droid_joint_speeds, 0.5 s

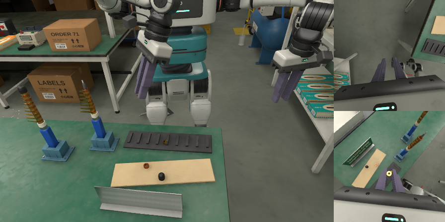R joints 120 13 -115 88 -74 92 130, 492 -127 248, 11 -35 -93, -90 -43 5, 18. L joints 96 58 -93 95 -82 96 -131, 457 324 177, -10 -3 -99, 21 -98 0, 26. Torso joints 363. Base. Camera 1028 -31 590, -79 -3 -62, 1 100 -6

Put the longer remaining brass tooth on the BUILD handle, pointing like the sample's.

[0.42, 0.56, -0.14, 0.79, -0.41, 0.08, -0.10, 0.87, 0.00, 0.00, 0.00, 0.00, 0.00, 0.00, 0.00, 0.80, 0.000, 0.000, 0.000, 0.000]
